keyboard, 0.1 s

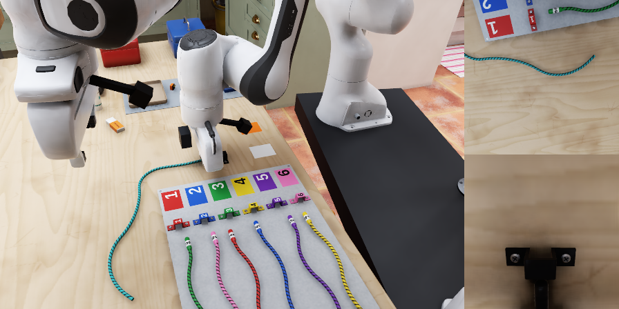R -62 575 701, 0 100 0, 28 0 -96, 8. L -217 349 469, 0 100 0, 11 0 -99, 80. Camera 592, 0 63 78, 100 0 0

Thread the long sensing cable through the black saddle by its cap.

R> d6 w1 x7
